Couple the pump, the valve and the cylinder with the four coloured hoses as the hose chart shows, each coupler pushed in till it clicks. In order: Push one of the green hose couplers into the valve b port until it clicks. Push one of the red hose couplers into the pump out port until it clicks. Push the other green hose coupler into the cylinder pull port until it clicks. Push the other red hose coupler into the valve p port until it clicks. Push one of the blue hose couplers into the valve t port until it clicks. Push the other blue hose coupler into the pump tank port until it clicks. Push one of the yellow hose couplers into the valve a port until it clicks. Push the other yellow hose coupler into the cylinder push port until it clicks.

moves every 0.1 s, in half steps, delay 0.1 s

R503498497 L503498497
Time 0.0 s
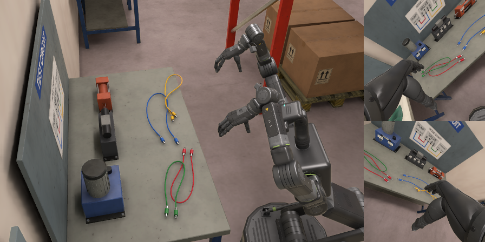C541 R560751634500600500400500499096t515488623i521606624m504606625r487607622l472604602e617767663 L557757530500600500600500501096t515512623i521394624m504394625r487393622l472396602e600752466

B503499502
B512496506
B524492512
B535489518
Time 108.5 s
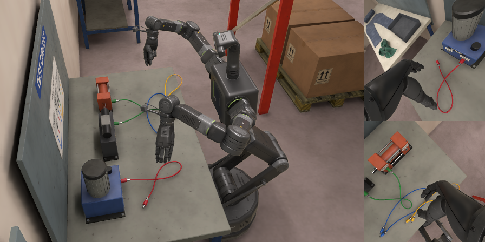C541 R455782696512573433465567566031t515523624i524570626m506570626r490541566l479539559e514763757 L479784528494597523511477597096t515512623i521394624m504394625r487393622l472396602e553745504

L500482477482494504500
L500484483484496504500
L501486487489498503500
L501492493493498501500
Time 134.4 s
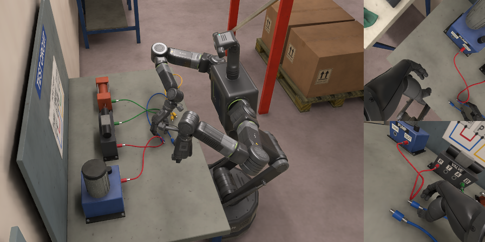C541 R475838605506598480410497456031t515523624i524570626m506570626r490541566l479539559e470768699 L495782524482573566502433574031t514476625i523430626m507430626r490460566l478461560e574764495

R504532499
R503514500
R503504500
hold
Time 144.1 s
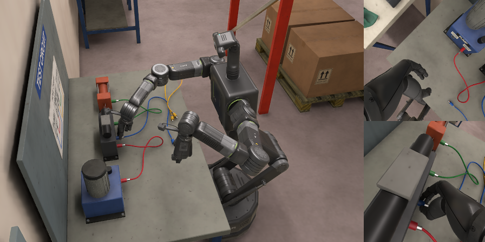C541 R420834597480592466484531594009t513534623i523559626m505558625r490543556l478542551e472776658 L495782524481573566502433574031t514476625i523430626m507430626r490460566l478461560e574764495

Rt502511497i499494498m500494498 L495518523492480500500
Rt500499500i500501500m500501500 L493526533487468499500
Ri499502500m501502500 L492530534484460496500
Rt500500499i500503500m500503500 L490532535483454495500e475478506
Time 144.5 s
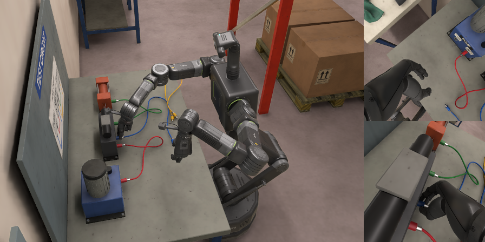C541 R420834597480592466484531594012t512532624i523559626m504558625r490543556l478542551e472776658 L494786528473576559492437577031t514476625i523430626m507430626r490460566l478461560e572763496

R504496504t500500499i500503500m500503500 L490532535482452493500e462470510
R511478506t500497499i500506500m500506500r500499501l500499501 L492528534482450493500e453468513
R518458510t502493500i500508500m501509500r500500503l500500503 L492528534482448490500e444464518
R530440524497498500500i501507500m501508500r500499504l500499504 L492526531483450489500
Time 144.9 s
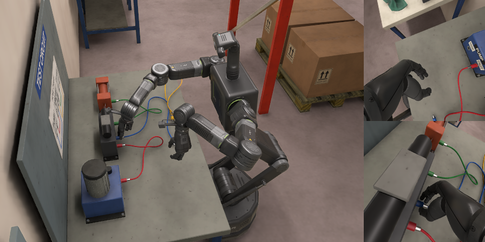C541 R421834598480592466484531594017t513529623i523562626m504561625r490543556l478542551e472775659 L491792533462583540466447578031t514476625i523430626m507430626r490460566l478461560e564757498

R537430542496496499500t502496501m501505500r500497505 L490526530484450487500
R537430565493494496500m501502500r500498506l501497504 L489524531486450486500e434456536
R536438583490492496500l501498503 L489524531487448485500e433456543
R535448596490492496500l501499503 L488522530487448485500e434468542
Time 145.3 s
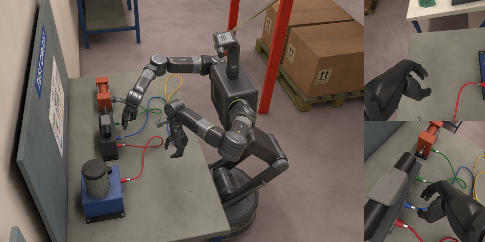C541 R428819606482591463482534592032t515523624i524570626m506569625r490540562l478540556e469768673 L488800539460591511432462562031t514476625i523430626m507430626r490460566l478461560e550749504

R532456599490490496500t500501500r500500502l500500502 L489524528490450485500
R531458600489488494500 L488526527491450483500
R532460602487488493500l500500501 L488528527493450482500
R531460603487488493500 L486528528496450482500
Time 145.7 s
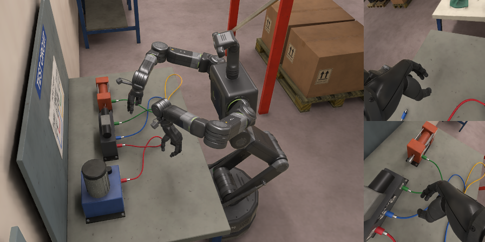C541 R435810626487588455477542588031t515524624i524570626m506570625r490540566l479539559e470764699 L486806544471595490409476534031t514476625i523430626m507430626r490460566l478461560e535745513

R529460602487488493500 L486528528497450480500
R529460602487488493500 L486530528498450482500
R529460602489488494500 L483532528500452483500
R531460600489488494500 L485532527501458484500e459520530
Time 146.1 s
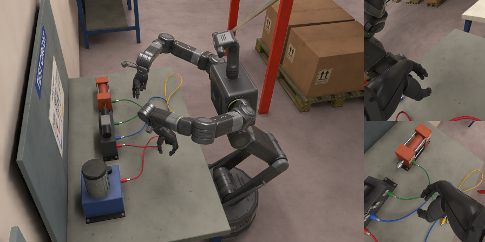C541 R440802644494584447472550582031t515524624i524570626m506570625r490540566l479539559e479764723 L484811549488597481401489503031t514476625i523430626m507430626r490460566l478461560e523748520

R531460600487488493500 L486530523503464486500e468520524
R531460600487490493500 L489524520501472490500e475522517
R531460597489490494500 L493522516501480493500
R531460597491490494500 L496512510
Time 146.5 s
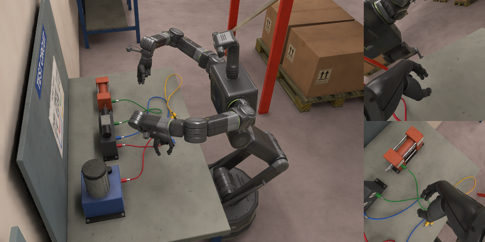C541 R447793668503578438468560574031t515524624i524570626m506570625r490540566l479539559e493767742 L480819555507598480404501472031t514476625i523430626m507430626r490460566l478461560e516753525

R529462593491492494500
R526464582493494496500
R523470570496494496500 L503498497
R517476554
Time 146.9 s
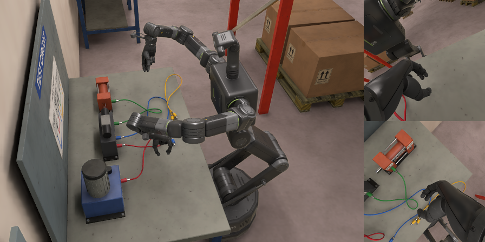C541 R453785688509574433466566567031t515524624i524570626m506570625r490540566l479539559e506769753 L480820556509598481405503468031t514476625i523430626m507430626r490460566l478461560e515754526

R513482538499498499500
R509488520
hold
hold
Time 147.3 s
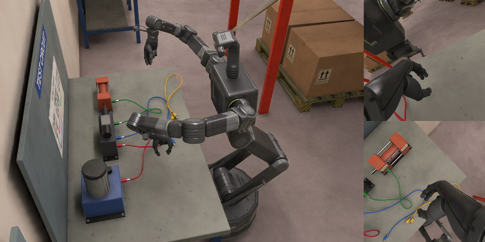C541 R456782697512572432465567565031t515524624i524570626m506570625r490540566l479539559e511770756 L480820556509598481405503468031t514476625i523430626m507430626r490460566l478461560e515754526

hold
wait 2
R504498496 L504500496
hold
hold
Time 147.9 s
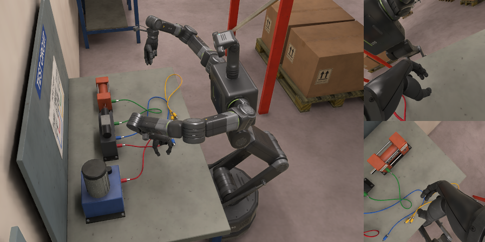C541 R456782697512573432465567566031t515524624i524570626m506570625r490540566l479539559e511770756 L480821556509598481405503468031t514476625i523430626m507430626r490460566l478461560e515755526

hold
hold
B499497500
B495488500
R503498500 B490476500
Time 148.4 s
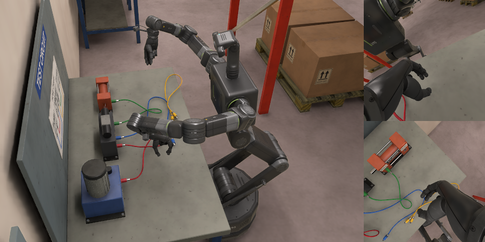C541 R456782697512573432465567566031t515524624i524570626m506570625r490540566l479539559e511770757 L480821556509598481405503468031t514476625i523430626m507430626r490460566l478461560e515755526

B485464499
B481455499
B479449499
B478446499
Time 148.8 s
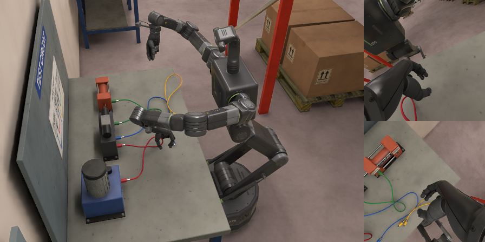C541 R459782712512573432465567566031t515524624i524570626m506570625r490540566l479539559e514770772 L483821571509598481405503468031t514476625i523430626m507430626r490460566l478461560e517754542

B478448499
L500500494 B479452499
B483459499
B487469499
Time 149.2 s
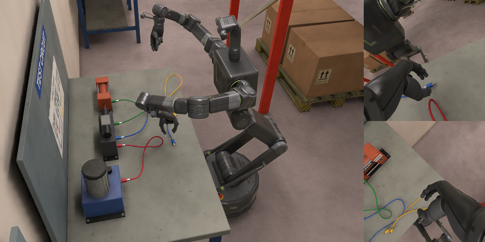C541 R463782738511572432466567566031t515524624i524570626m506570625r490540566l479539559e518770797 L486820597509598481405503468031t514476625i523430626m507430626r490460566l478461560e521755566

B492480500
B497491500
hold
hold
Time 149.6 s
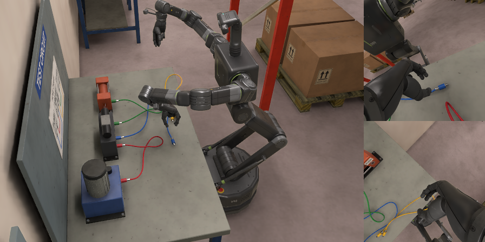C541 R465782749511572432466567566031t515524624i524570626m506570625r490540566l479539559e519770807 L488820607509598481405502468031t514476625i523430626m507430626r490460566l478461560e523755576

hold
hold
hold
hold
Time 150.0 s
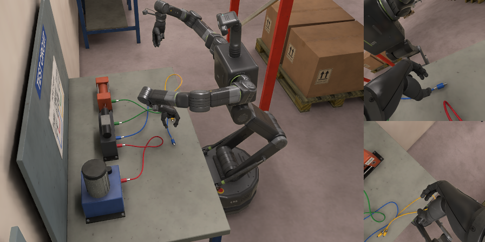C541 R465782748511573432466567566031t515524624i524570626m506570625r490540566l479539559e520770807 L488821606509598481405503468031t514476625i523430626m507430626r490460566l478461560e523755577

hold
hold
hold
hold
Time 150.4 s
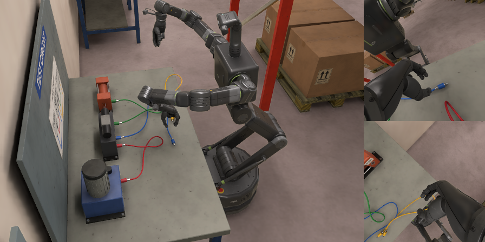C541 R465782748511573432466567566031t515524624i524570626m506570625r490540566l479539559e520770807 L488820607509598481405503468031t514476625i523430626m507430626r490460566l478461560e523755577

L506516494500502500500
L508538489500504500500
L510560484500506500500
L510572482500510500500
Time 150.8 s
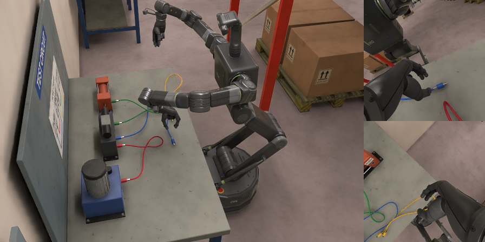C541 R465782748511572432466567566031t515524624i524570626m506570625r490540566l479539559e520770807 L488824606509598481405503470031t514476625i523430626m507430626r490460566l478461560e522756576

L508572483
L507564484501504501500
L506548489
L504532493
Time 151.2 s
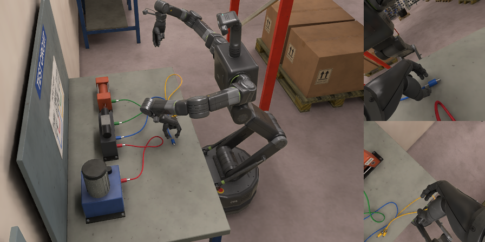C541 R465782748511573432466567566031t515524624i524570626m506570625r490540566l479539559e520770807 L490839602508598481403503474031t514476625i523430626m507430626r490460566l478461560e521764575

L503516497
hold
hold
hold
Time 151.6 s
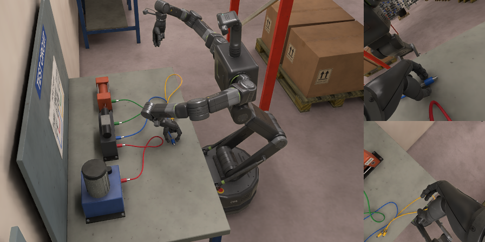C541 R465782748511573432466567566031t515524624i524570626m506570625r490540566l479539559e520770807 L490844602508598481403503475031t515476625i523430626m507431625r490460566l478461560e521766575

L501500499t501496499i501504499m499503500
Lt500494500i501507500m499505500
L503500500500500500500
L501500499499500499500i500505500m500504500
L501500499500500497500t500496500i500507500m500504501
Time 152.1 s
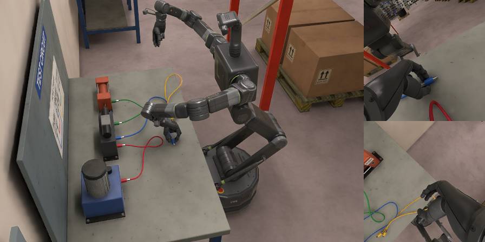C541 R465782748511573432466567566031t515524624i524570626m506570625r490540566l479539559e520770807 L490844602508598481403503475021t515471624i524436626m506434625r490460566l478461560e521766575

Lt500496500i500506500m500504501
L501502499501500499500t500495500i500506500m500505500
Lt500500499i499501499m500506500
Lm500505500
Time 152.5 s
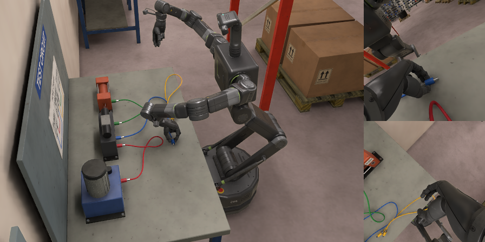C541 R465782748511573432466567566031t515524624i524570626m506570625r490540566l479539559e520770807 L490843602510598481403505475015t515469625i525440626m506438625r490460566l478461560e521767575

Lm500505500
Lt501489498i499507499m500502499r500500499l500500499
Lt502481495i499511497m500504497r500500497l501500497
Lt503475492i498513496m499507496
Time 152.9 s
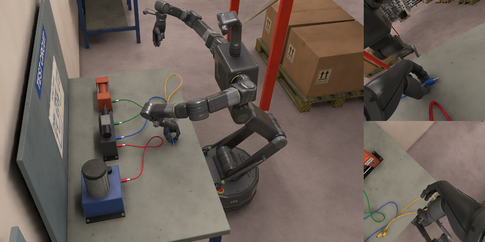C541 R465782748511573432466567566031t515524624i524570626m506570625r490540566l479539559e520770807 L490844602510598481403505475012t515469624i524441626m506442625r490460565l478461559e520767575

L501498499t502477492i497513495r500500497
L501480499r500500497l501500498
L501460499500502500500i497514495l501500498
L503448500500518500500m500509496r500500497l500500498e501466507
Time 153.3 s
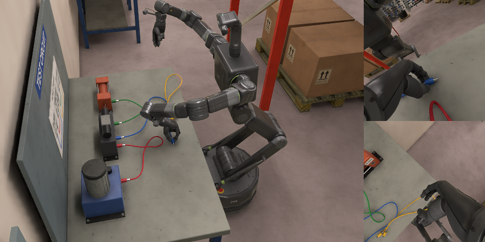C541 R465782748511573432466567566031t515524624i524570626m506570625r490540566l479539559e520770807 L490841602510598481403505475011t514467624i523441626m506442625r490460562l479461556e521766575

L503448500500536500500t504478492r500500497l500500498
L499454501500548500500
L494460500500554503500r500499497l500499498
L490466499500556503500
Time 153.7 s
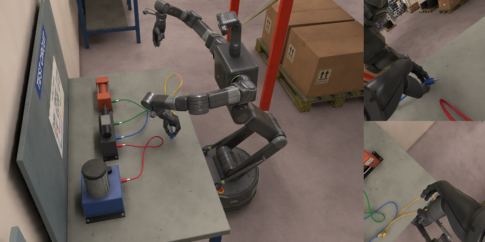C541 R465782748511573432466567566031t515524624i524570626m506570625r490540566l479539559e520770807 L489831602504598479400504502011t514467624i523441626m506442625r491460559l479461554e521759577

L489470497499554501500
L486476497500554500500r499499499l500499498
L482480499501556501500e500478511
L479484499501556501500e502478510
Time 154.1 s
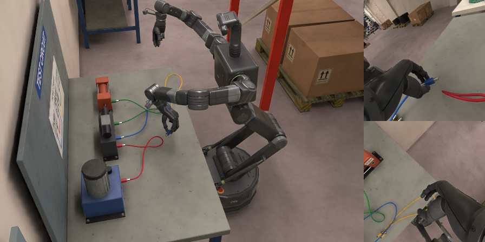C541 R465782748511573432466567566031t515524624i524570626m506570625r490540566l479539559e520770807 L486826602494598480409503542011t514467624i523441626m506442625r490459557l478459552e521755579

L477490497500554503500r500498499
L475494497501554501500
L473498496501556501500
L472500497501554501500
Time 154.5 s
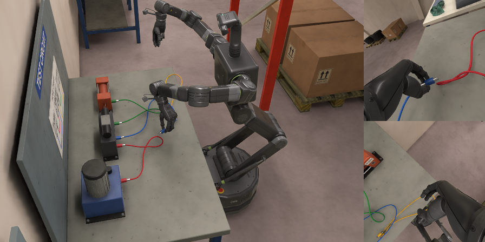C541 R465782748511573432466567566031t515524624i524570626m506570625r490540566l479539559e520770807 L480824602486598485433502574011t514467624i523441626m506442625r490457556l478459551e521751580

L472502497501552501500
L472504497503548503500
L473506496501542501500
L477506497501530501500
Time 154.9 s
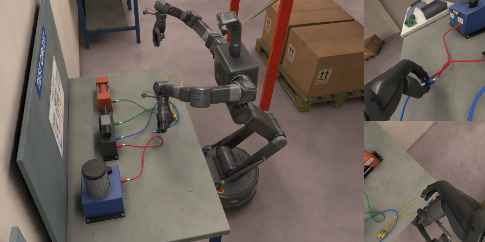C541 R465782748511573432466567566031t515524624i524570626m506570625r490540566l479539559e520770807 L473825602481598493465500594011t514467624i523441626m506442625r490457556l478459551e523751578

L482504499501522501500
L490502499
L499498499500504500500
L503498497
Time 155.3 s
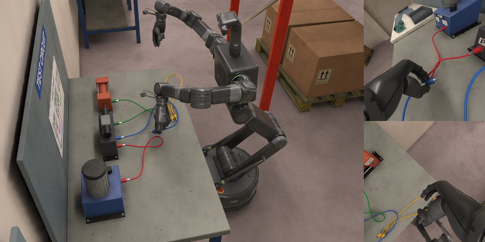C541 R465782748511573432466567566031t515524624i524570626m506570625r490540566l479539559e520770807 L469826602480598496478500598011t514467624i523441626m506442625r490457556l478459551e524751577

hold
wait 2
B500502500
B502509500
B504519500
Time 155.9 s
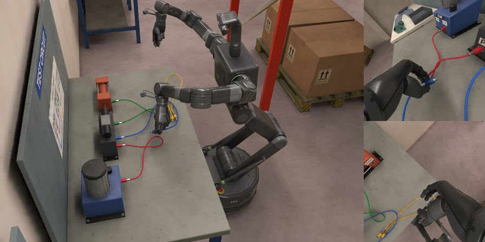C541 R465782748511572432466567566031t515524624i524570626m506570625r490540566l479539559e520770807 L469826601480598495478500598011t514467624i523441626m506442625r490457556l478459551e524751577

B506530500
B508539500
B510547499
B512554499
